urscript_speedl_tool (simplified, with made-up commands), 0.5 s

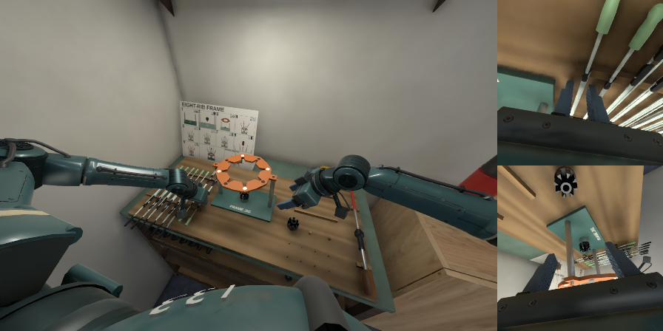R 124 411 337, -47 81 35, -58 2 -82, 78. L -193 555 431, 13 93 35, -95 1 31, 22. Base. Head 19 40. Camera 1342, 0 64 77, 100 0 0

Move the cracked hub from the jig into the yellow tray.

right: speedl(in_tool([-0.075, 0.157, 0.130, 0.25, -0.26, 0.30]), a=5)
right: rq_move(121)
left: speedl(in_tool([0.000, 0.000, -0.018, 0.00, 0.00, 0.00]), a=5)
left: rq_move(204)
set_base([0.000, 0.000, 0.000])
set_head([0.00, 0.00])
